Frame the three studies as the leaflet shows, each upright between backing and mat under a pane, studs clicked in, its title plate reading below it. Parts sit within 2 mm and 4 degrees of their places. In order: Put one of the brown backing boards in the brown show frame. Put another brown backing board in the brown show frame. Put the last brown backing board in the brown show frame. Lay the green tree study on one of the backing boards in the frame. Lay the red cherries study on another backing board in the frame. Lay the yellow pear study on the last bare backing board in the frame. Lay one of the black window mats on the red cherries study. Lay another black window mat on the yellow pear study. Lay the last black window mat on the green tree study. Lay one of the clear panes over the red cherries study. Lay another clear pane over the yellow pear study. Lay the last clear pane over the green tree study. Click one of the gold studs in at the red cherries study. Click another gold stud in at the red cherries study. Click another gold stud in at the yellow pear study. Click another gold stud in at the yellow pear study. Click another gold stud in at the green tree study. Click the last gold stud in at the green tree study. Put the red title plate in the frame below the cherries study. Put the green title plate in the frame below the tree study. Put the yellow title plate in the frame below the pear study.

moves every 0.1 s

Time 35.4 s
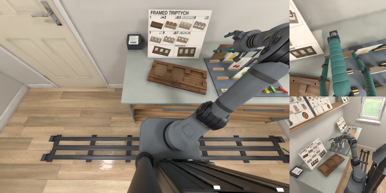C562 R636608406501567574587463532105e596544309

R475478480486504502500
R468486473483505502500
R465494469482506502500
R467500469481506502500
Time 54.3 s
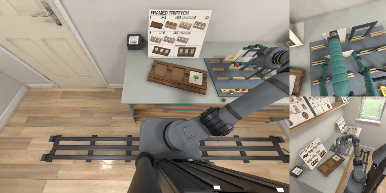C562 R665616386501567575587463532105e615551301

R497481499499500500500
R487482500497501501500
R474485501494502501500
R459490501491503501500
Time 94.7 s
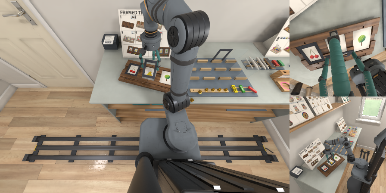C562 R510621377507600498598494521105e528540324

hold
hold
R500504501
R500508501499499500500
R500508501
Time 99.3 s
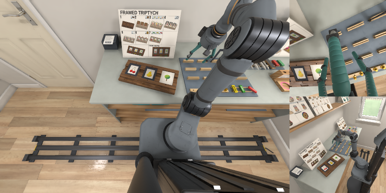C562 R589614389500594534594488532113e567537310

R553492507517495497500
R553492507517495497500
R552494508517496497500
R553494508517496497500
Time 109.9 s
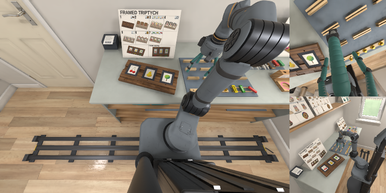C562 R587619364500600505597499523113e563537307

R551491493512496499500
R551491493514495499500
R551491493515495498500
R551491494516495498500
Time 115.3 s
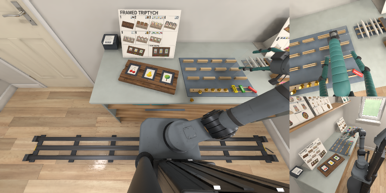C562 R659607366501569573588465532105e605542288

R447497507490502502500
R446499507490502502500
R447501507489503502500
R447501507489503502500
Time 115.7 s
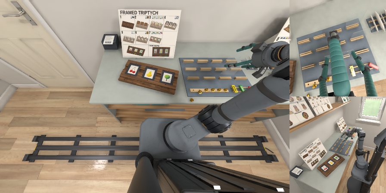C562 R636606369503578562590471532105e586537289

R446502507488503502500
R446502507488503502500
R446502507487503502500
R447503507487503502500
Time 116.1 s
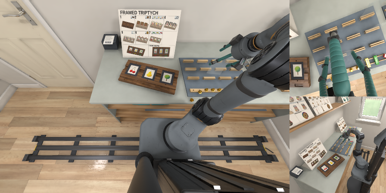C562 R613606372504588548592478532105e571536292

R447504507488504501500
R446504507488504501500
R446503506488504501500
R447504506488504501500
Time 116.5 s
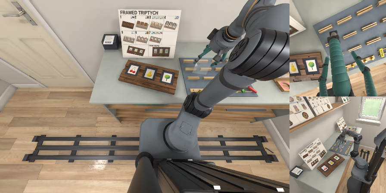C562 R590608375505595532594485529105e561536297

R448505507488504501500
R447505507489504501500
R447505506489503501500
R447504505490503501500
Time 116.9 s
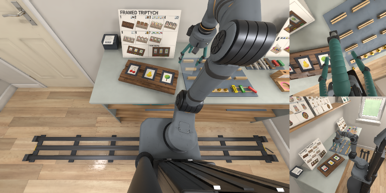C562 R567610377506599515596490526105e553537308

R446504506491503500500
R446505506491503500500
R446505505492503500500
R446505505493502500500
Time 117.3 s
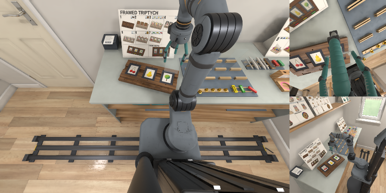C562 R544612380507600501597493522105e543538320

R446504505
R446504506499500501500
R447504505
R448504505
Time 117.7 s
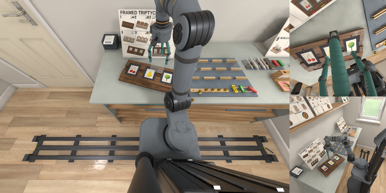C562 R521614382507600497598494521105e531541327

R446505505
R447505505
R448506505
R450507506
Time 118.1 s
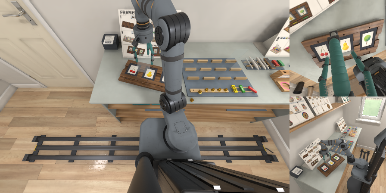C562 R498616385507600498598493521105e518545333

R456508505
R463508504
R474507503
R483507502
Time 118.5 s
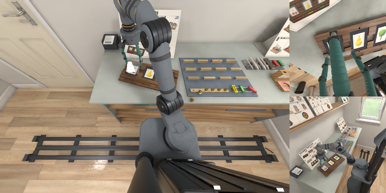C562 R482619386507600498598493521105e507550337

R492505502
R497503501
hold
hold
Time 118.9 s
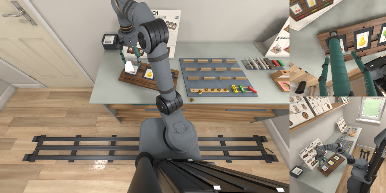C562 R479621387507600498598494521105e506550338

hold
R500503499500500499500
R499506498
R499506498499500499500
R499504499
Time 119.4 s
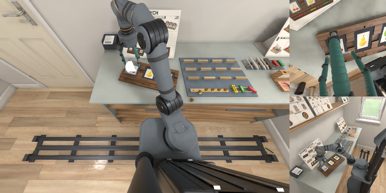C562 R479623386508600498598493521105e505551338

R499503501500500500500
R498502501501500502500
R500503500501500504500
R501505500502500506500
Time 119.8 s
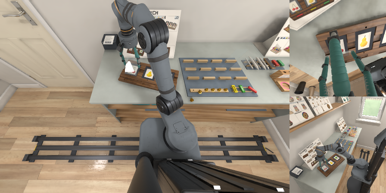C562 R479624386505600498598495522105e506550337

R502508503
R501511505
R501514506
R501515504
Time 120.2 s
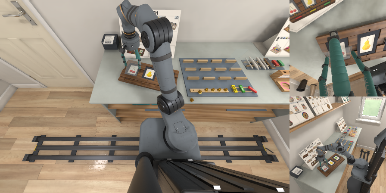C562 R480629388502600499598498522105e508550338

R500513503
R500511502
R499508501
R499505500
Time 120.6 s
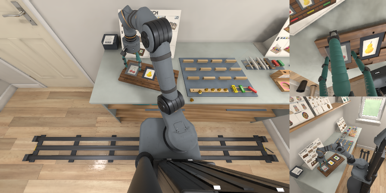C562 R480633389502600499598498522105e508550339

hold
R499501500
hold
hold
R499501500500500500514
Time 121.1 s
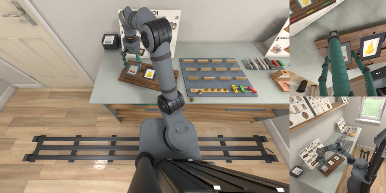C562 R480634389502600499598498521105e508550339

R499501500500501500508
hold
hold
hold
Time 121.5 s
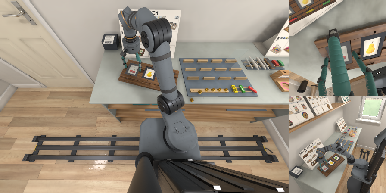C562 R480634389502600499598499521113e508550339

hold
hold
R500496500
R500492500
R500489500
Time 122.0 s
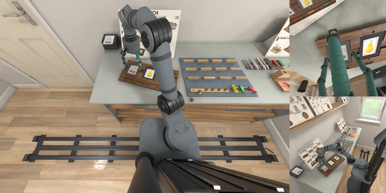C562 R480632389502600499598498521113e508550338

R503488500
R514486499
R528486498
R542487497
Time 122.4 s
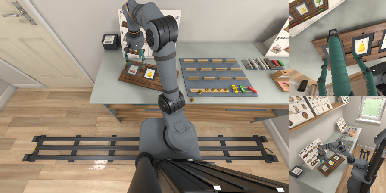C562 R488626388502600500598499521113e513548336

R549489496
R552491496
R553492496
R553493496
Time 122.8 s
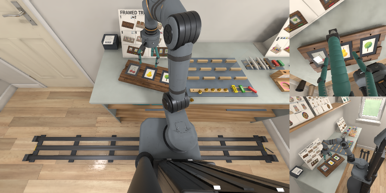C562 R510622386501600500598499521113e526543331

R553494496
R553495497
R553495497500500500500
R554495496502499500500
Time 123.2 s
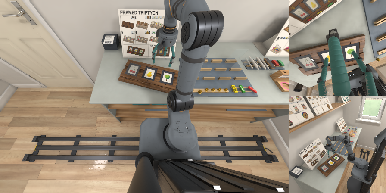C562 R533620385501600501598499521113e539540327

R553494496504498499500
R553494496506498499500
R552494497507498499500
R553494496508497499500
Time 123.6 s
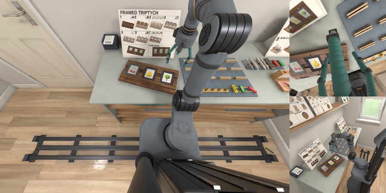C562 R556617383501599510597497525113e550538318

R553494496509497499500
R552494496510497499500
R553493497510497499500
R553493496511497499500
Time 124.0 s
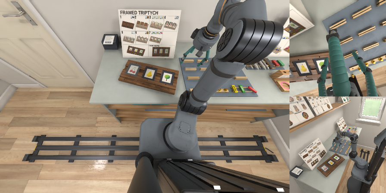C562 R579615381501597525595492529113e559537308

R553494496511497499500
R553494496511496498500
R553495496512496498500
R553495496512497498500
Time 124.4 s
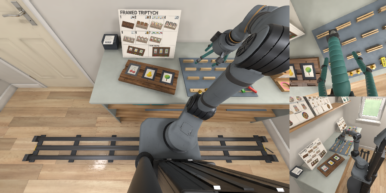C562 R602612379501591541593485532113e569537300

R553495495512497498500
R552495496512497498500
R553495496512497498500
R553496497512497498500
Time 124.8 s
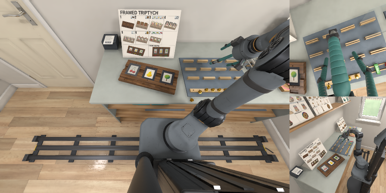C562 R625610377501583556591477533113e581537296

R553496497512497497500
R553497497511497497500
R553497497511497497500
R552498499510498498500
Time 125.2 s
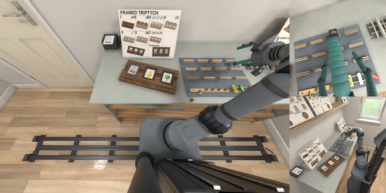C562 R648609376501573568589468533113e597540294

R550499500509498498500
R544500501508499498500
R537501502507499498500
R527502504505500499500
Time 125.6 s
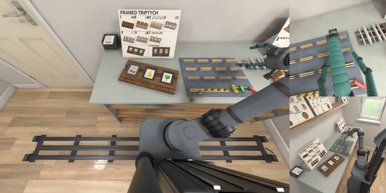C562 R666610376500566575587463532113e612547294

R519504504503500499500
R509503504502500499500
R503501503
hold
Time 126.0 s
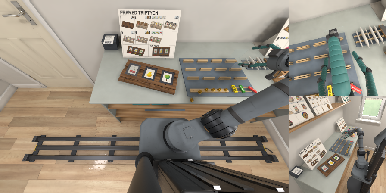C562 R669611377501565576587462531113e617550295

hold
hold
R499506508
R500512515499500501500
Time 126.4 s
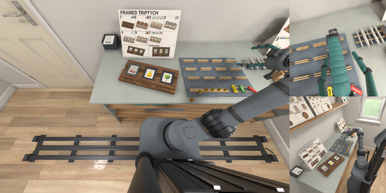C562 R669612380501565576587462531113e617550296

R500514517
R501511513
R500507508
R500505506
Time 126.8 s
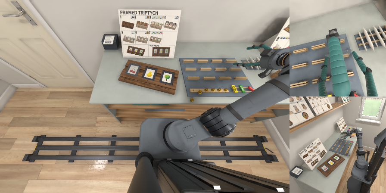C562 R669617385500565576587463532113e619553300

R500504504
hold
hold
R500500500500500499489
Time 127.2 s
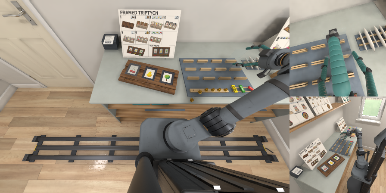C562 R669617385500565576587463532113e619554301

hold
hold
hold
hold
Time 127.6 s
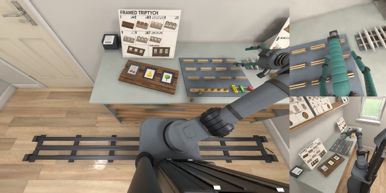C562 R669618385501565576587462532105e619554301

hold
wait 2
R500494500
R500488500
R500483500
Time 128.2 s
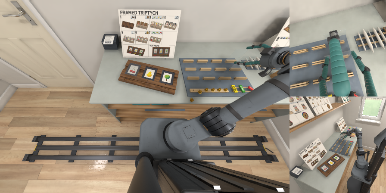C562 R669615385501565576587462532105e619553301

R497481500500501501500
R486482499498501501500
R473485499495501501500
R458490499492502501500
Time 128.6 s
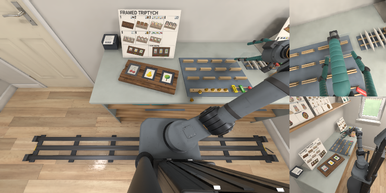C562 R662607385502568573588465531105e613549300

R449495499489503502500
R445498499488503502500
R445500498487503502500
R445502497486503502500
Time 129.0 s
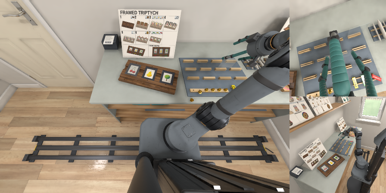C562 R638606384504580560591472532105e594541300

R444503497485503502500
R445503498484504502500
R445504498484505502500
R444505498484505502500
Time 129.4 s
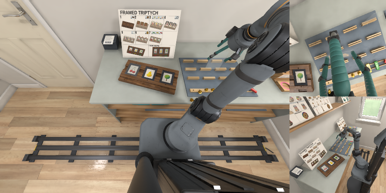C562 R614607384505591542593481531105e579538304

R445505497485505502500
R445505497485505501500
R445505497485504501500
R444506497486504501500
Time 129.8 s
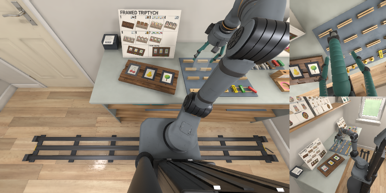C562 R591609382506597522595488527105e567538310

R444506497486505501500
R444506496487505500500
R445506496488504500500
R445506496490503500500
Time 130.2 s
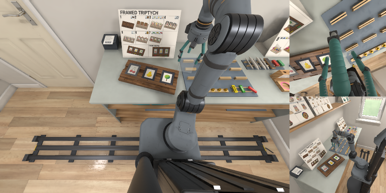C562 R567611381507600504597493522105e557538318

R445506496492502500500
R445506496
R445505496
R446505496499500501500
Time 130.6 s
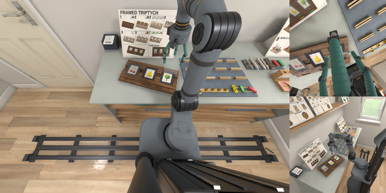C562 R544614379507600499597493521105e546539322

R445505496
R447507496
R448507496
R455508496
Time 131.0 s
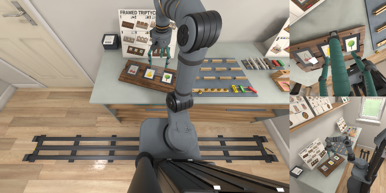C562 R521617378507600498598494521105e535539323

R462509497
R473509498
R482508499
R491506499
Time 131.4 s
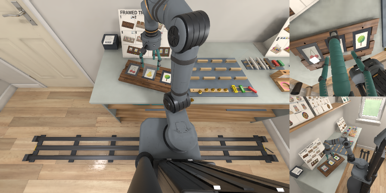C562 R510621377507600498598494521105e529540325

R497503500
hold
hold
R500503500
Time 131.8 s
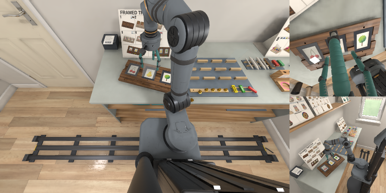C562 R510621377506600498598494521105e528540325

R500506499500500499500
R500506499
R499505499
R498503500500500501500
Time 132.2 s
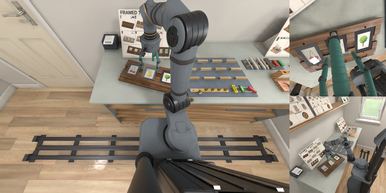C562 R510623377507600498597493521105e528540325

R498502501500500502500
R500503500501500504500
R501505500502500506500
R502508503
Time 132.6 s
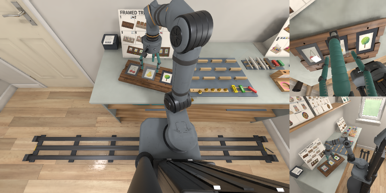C562 R510625377501600499598499522105e530540324

R501511505
R501514506
R500514504
R500513502
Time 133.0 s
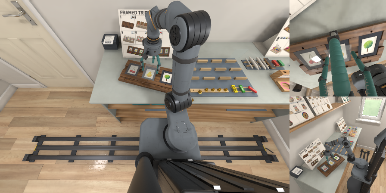C562 R511631379501600499598499522105e530541326

R500511501
R500509501
R499506500
hold
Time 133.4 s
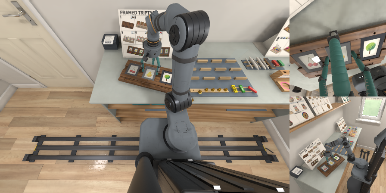C562 R511634379501600499598499522105e530541327

R499501500
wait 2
R499501500500501500514
R499501500500501500508
hold
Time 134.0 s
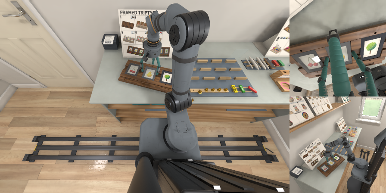C562 R510634379500600499598500521113e530541327

hold
hold
hold
hold
R500496500
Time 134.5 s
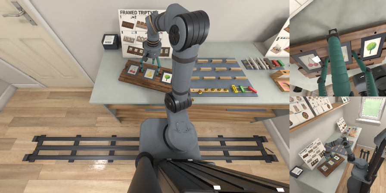C562 R511634379501600499598500521113e530541327

R500492500
R500490500
R503488500
R514486501
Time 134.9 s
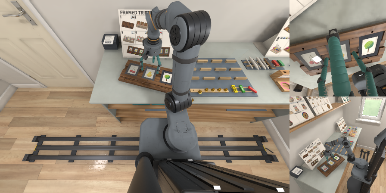C562 R511630379501600499598500521113e531541326

R528484503
R542485505500500500500
R550488505
R553491506
